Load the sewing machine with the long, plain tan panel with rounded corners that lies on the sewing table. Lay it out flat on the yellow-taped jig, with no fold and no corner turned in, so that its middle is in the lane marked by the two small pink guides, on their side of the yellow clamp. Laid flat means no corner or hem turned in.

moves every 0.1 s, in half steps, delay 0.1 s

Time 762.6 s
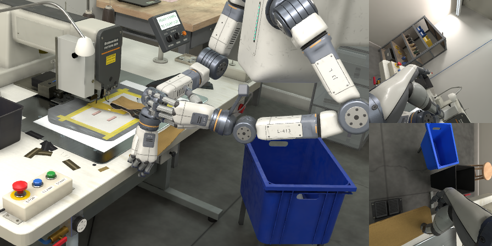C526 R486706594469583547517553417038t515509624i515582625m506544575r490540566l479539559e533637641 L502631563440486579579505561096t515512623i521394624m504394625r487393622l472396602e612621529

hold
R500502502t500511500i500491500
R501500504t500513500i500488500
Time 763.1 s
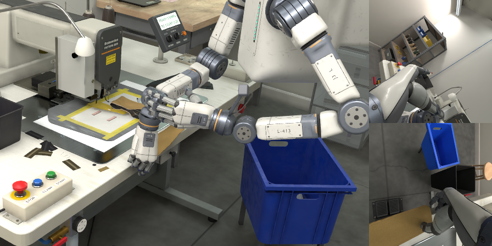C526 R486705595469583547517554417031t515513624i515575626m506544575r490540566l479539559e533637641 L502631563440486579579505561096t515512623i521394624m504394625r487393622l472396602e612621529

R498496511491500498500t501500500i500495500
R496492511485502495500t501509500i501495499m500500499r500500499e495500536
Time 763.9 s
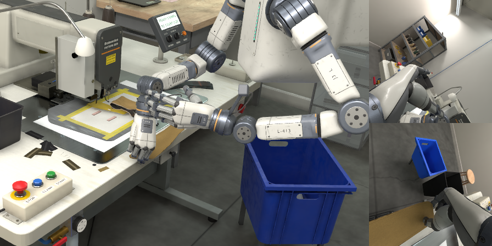C526 R485702598477594524519528406011t515526625i516561626m506544574r491540566l479539559e532636656 L502631563440487579579505561096t515512623i521394624m504394625r487393622l472396602e612621529

R499498504485500495500t502514495i503481494m500500497r500500497
R498500502493500497500t501511497i502487496m500500497r500500497l501500497
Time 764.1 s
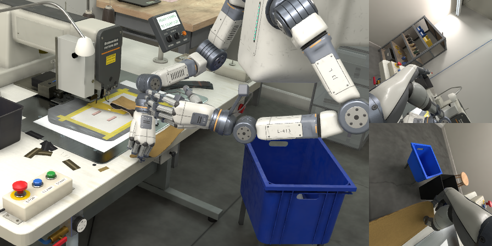C526 R486701599480597516519520404007t515528624i516557625m506544573r490540566l479539559e533636659 L502631563440487579579505561096t515512623i521394624m504394625r487393622l472396602e612621529

Rt501509497i502488495m500500497r500500497
Rt501507498i502489495m500500497r500500497l501501498
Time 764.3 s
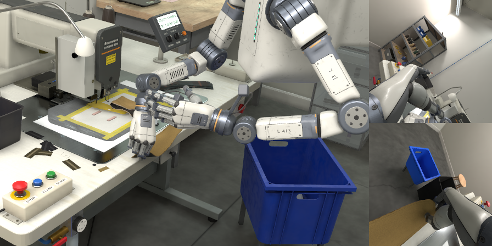C526 R486701598481597513519516403000t516536622i517551624m506544571r490540564l479539557e533636659 L502631563440486579579505561096t515512623i521394624m504394625r487393622l472396602e612621529

Rt500505499i501490497m500500497r500500497l500500498
R495500507500502502500t500501500i500494498m500500497r500500497l500500498
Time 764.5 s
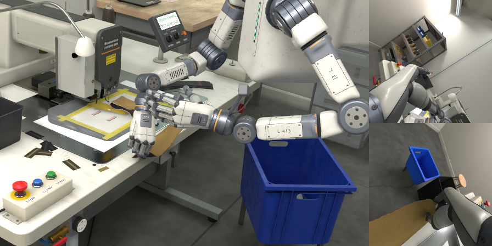C526 R486701598482597513519516403000t516537622i518551624m506544569r490540562l479539556e533636659 L502631563440486579579505561096t515512623i521394624m504394625r487393622l472396602e612621529

R494494509499504506500m500500497r500500497l500500498
R487484515497506513500t500502500i501494498m500500497l500501498
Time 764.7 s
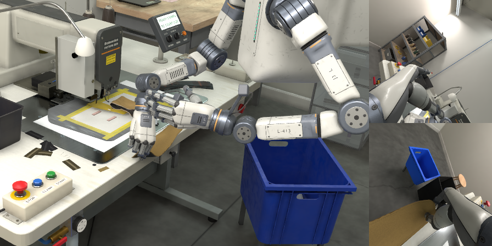C526 R486701599482598512519516403000t516536622i517551624m506544568r490540560l479539554e533636660 L502631563440486579579505561096t515512623i521394624m504394625r487393622l472396602e612621529

R480470523496510521500t500501500i501494498m500500497r500501498l500501498
R485462526495514524500t500499501i500498500m500501498l500501499
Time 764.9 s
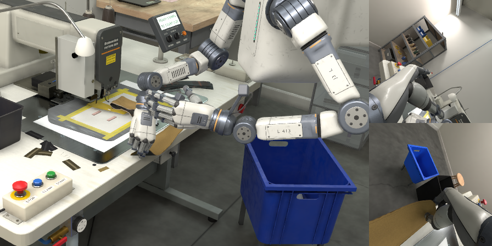C526 R485699600478597512516516403000t516536622i517550624m506544566r490540559l479540553e535636662 L502631563440486579579505561096t515512623i521394624m504394625r487393622l472396602e612621529

R482454528493516526500t500499501m500500501r499502500l500501500
R478446531493518526500m500500502l500500502
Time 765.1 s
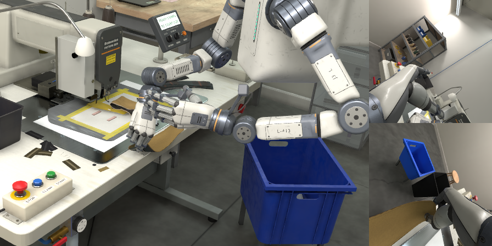C526 R483695603470595511510515402000t515535623i517550624m506544564r490540558l479541552e538636666 L502631563440486579579505561096t515512623i521394624m504394625r487393622l472396602e612621529

R471438535495522526500t500501500m500499503r500501502
R465432538497524523500i500498500e530496518
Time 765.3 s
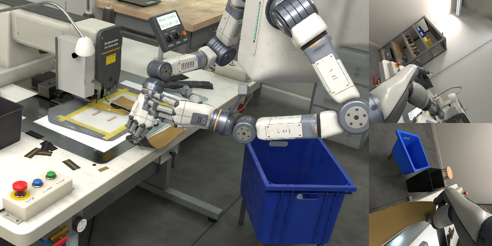C526 R480690606462592511502513401000t515534624i517550624m506544565r490541558l478541553e542635670 L502631563440486579579505561096t515512623i521394624m504394625r487393622l472396602e612621529

R465428538496524521500m500500502e529498512
R468426540496526521500i500497499
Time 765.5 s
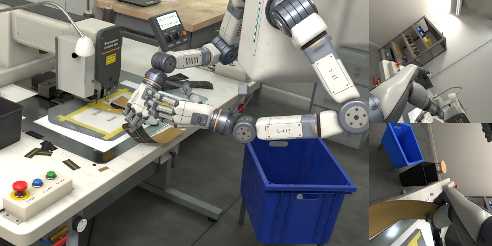C526 R476682610455588513492511401000t515534624i517550625m506544567r490541560l478541554e546634672 L502631563440486579579505561096t515512623i521394624m504394625r487393622l472396602e612621529

R468426544497526523500t500503500
R471422547497526523500
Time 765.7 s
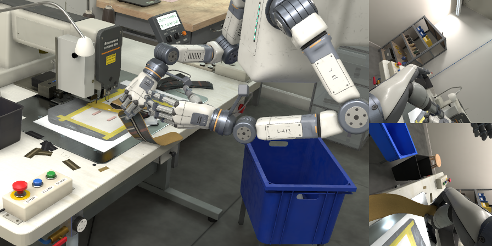C526 R472674614449585516482508402000t515534624i517549625m506544568r490542560l478541554e548634673 L502631563440487579579505561096t515512623i521394624m504394625r487393622l472396602e612621529

R478420550496524521500
R485420552497522517500
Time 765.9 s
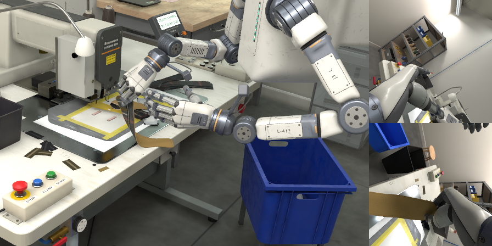C526 R469665620444580520472505404000t515534624i517549625m506544568r490542560l478541554e551634675 L502631563440486579579505561096t515512623i521394624m504394625r487393622l472396602e612621529

R490422557499520513500i500497499e513494514
R492426557498518511500
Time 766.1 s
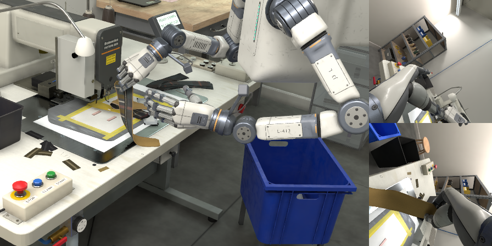C526 R467656626440576524464501407000t515534624i517549625m506544568r490542560l478541554e552633677 L502631563440486579579505561096t515512623i521394624m504394625r487393622l472396602e612621529

R490430559499518513500t501503499i501496499
R484436561499518513500t501504499i501495499
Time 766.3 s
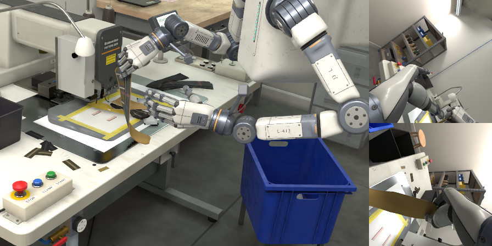C526 R466648632439574528458499409000t515534624i517549625m506544568r490542560l478541554e554632678 L502631563440486579579505561096t515512623i521394624m504394625r487393622l472396602e612621529

R474444561500518510500i501495498m500500499
R463452559498516511500
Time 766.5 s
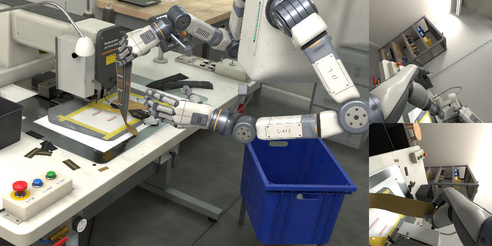C526 R464641639438572531452496412000t515534624i517549625m506544568r490542560l478541554e554631681 L502631563440486579579505561096t515512623i521394624m504394625r487393622l472396602e612621529

R454466555500514508500t500506499i501496499
R449478548499512506500
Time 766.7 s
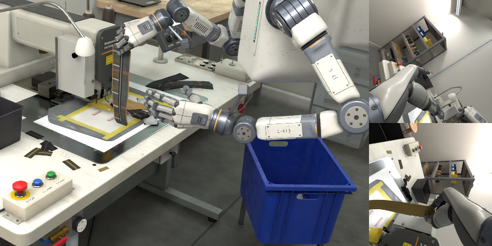C526 R460635645437569535447494415000t516534624i518547624m506544567r490542560l478541554e552629683 L502631563440486579579505561096t515512623i521394624m504394625r487393622l472396602e612621529

R451486539499512506500m500500501
R458490531499510506500i500495498
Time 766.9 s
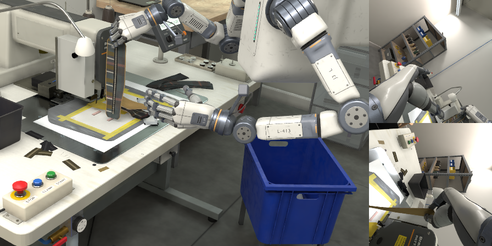C526 R455633651437568537443493418000t516534625i518548625m506544567r490542560l478541554e548628684 L502631563440487579579505561096t515512623i521394624m504394625r487393622l472396602e612621529

R470494521
R482498512500502502500
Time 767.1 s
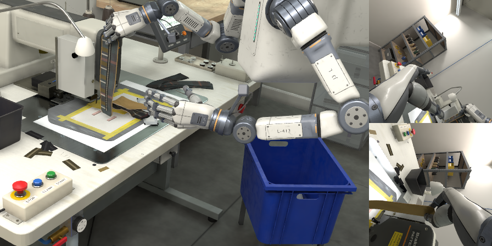C526 R450631654437567540440491420000t516535625i518549625m506544568r490542560l478541554e546628684 L502631563440487579579505561096t515512623i521394624m504394625r487393622l472396602e612621529

hold
hold
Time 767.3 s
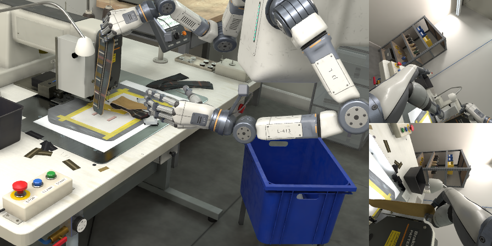C526 R448631656437567540440491421000t515535625i517549625m506544568r490542560l478541554e544628684 L502631563440487579579505561096t515512623i521394624m504394625r487393622l472396602e612621529

hold
Rl501500501
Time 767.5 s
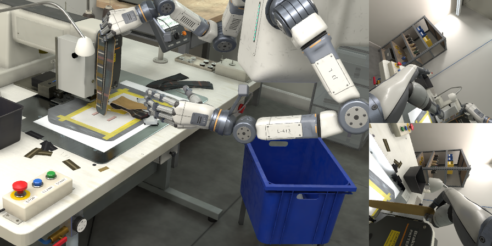C526 R448631656437566540440491421000t515535625i517549625m506544568r490542560l478541554e544628684 L502631563440487579579505561096t515512623i521394624m504394625r487393622l472396602e612621529

hold
Re495480526
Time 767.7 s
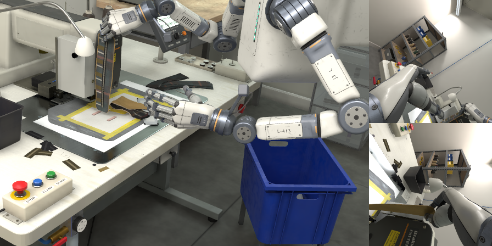C526 R448631656437566540440491421000t515535625i517549625m506544568r490542560l479541554e544628684 L502631563440487579579505561096t515512623i521394624m504394625r487393622l472396602e612621529

Re492462547
Re490454551
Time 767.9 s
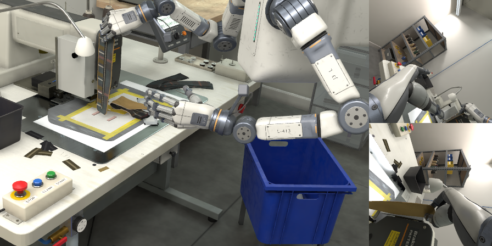C526 R448631656437566540440491421000t515535625i517549625m506544568r490542560l479541555e544624689 L502631563440486579579505561096t515512623i521394624m504394625r487393622l472396602e612621529

R500500500e490452547
Re489450543
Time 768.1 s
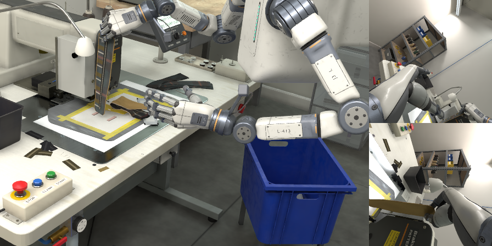C526 R448631656437566540440491421000t515535625i517549625m506544568r490542560l479541555e543619694 L502631563440486579579505561096t515512623i521394624m504394625r487393622l472396602e612621529

Re486448538
Re485448534
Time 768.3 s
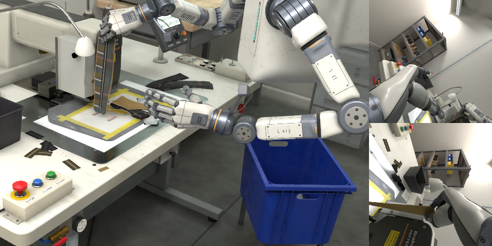C526 R448631656437566540440491421000t515535625i517549625m506544568r490542560l479541555e542616696 L502631563440486579579505561096t515512623i521394624m504394625r487393622l472396602e612621529

R504494507498498498500e493446536
R510484520495494497500e510442537
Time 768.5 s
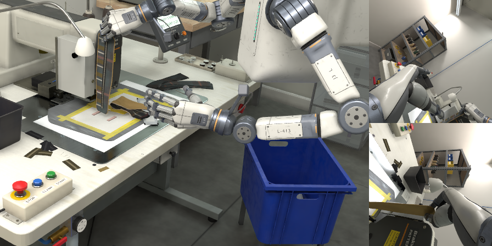C526 R448631656437566540440491421000t515535625i517549625m506544568r490542560l479541555e541611700 L502631563440487579579505561096t515512623i521394624m504394625r487393622l472396602e612621529

R517484531493492497500e530442537
R518490539493490497500e541448530
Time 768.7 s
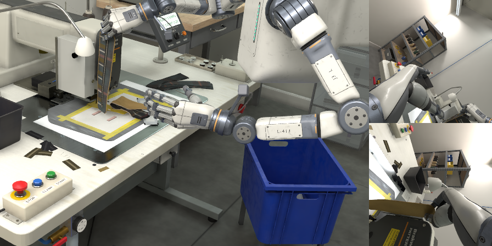C526 R449630658437568538441490420000t515535625i517549625m506544568r490542560l479541555e541605704 L501631563440486579579505561096t515512623i521394624m504394625r487393622l472396602e612621529

R508502529493490495500e527460521
R487516505493490497500e494472509
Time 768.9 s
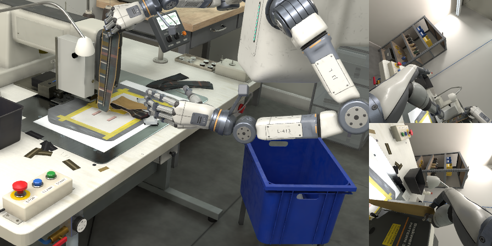C526 R451629662436569534444488418000t515535625i517549625m506544568r490542560l479541555e546599708 L502631563440486579579505561096t515512623i521394624m504394625r487393622l472396602e612621529

R470538482490492502500e476506495
R461564469483498508500e482560471
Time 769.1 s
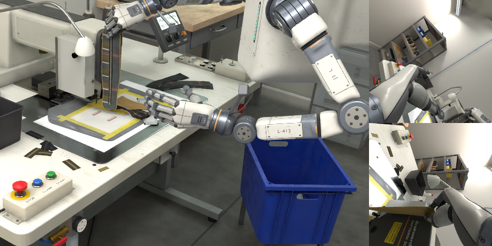C526 R450630662436571529447487416000t515535625i517549625m506544568r490542560l479541555e546596709 L502631563440486579579505561096t515512623i521394624m504394625r487393622l472396602e612621529

R461582461482500510500e490592453
R464590456484498510500e490592443
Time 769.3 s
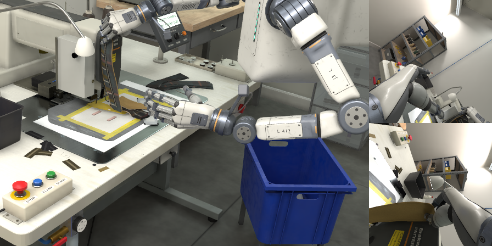C526 R445637659434571525448481417000t515535625i517549625m506544568r490542560l479541555e543601706 L502631563440487579579505561096t515512623i521394624m504394625r487393622l472396602e612621529

R469590458490496508500
R472590457493496506500t500506499i501494498
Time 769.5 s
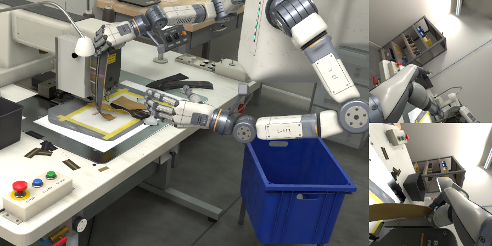C526 R441646655432570520449474418000t515535625i517549625m506544568r490542560l479541555e542611700 L502631563440487579579505561096t515512623i521394624m504394625r487393622l472396602e612621529

R474586454t500506498i501493497l500500499
R471582449503498497500t500507498m500500499
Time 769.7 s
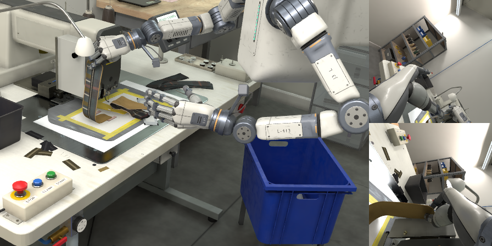C526 R438656650430569517451471418000t515535625i517549625m506544568r490542560l479541555e540618695 L502631563440487579579505561096t515512623i521394624m504394625r487393622l472396602e612621529

R468572445509496496500r500500499
R465564442511496494500
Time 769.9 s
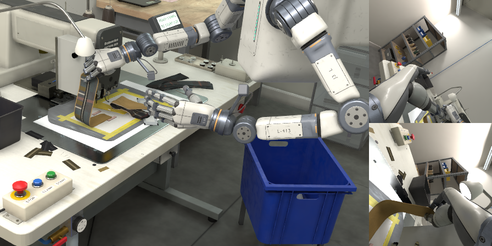C526 R435665645430569518451472418000t515536624i517549625m506544568r490542560l479541554e537623688 L502631563440487579579505561096t515512623i521394624m504394625r487393622l472396602e612621529

R462558438511498494500m500500499
R462552438511498494500
